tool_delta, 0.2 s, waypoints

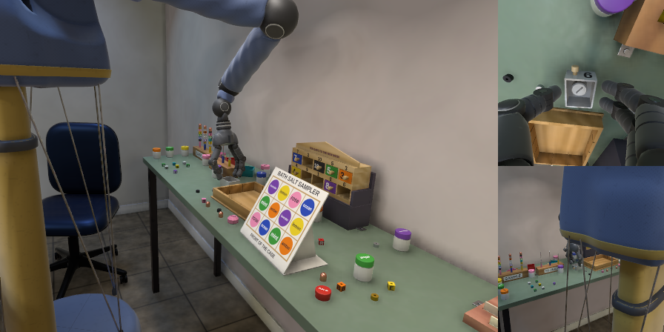R -67 389 1333, 14 97 -18, 79 0 62, 63, tips 0 -43 176, 15 42 178, -15 42 178. Base. Camera 442, 1 26 97, 100 -4 0

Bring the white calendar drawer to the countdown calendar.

R504500516500500500501t500500500i500500500m500500500 B500500500
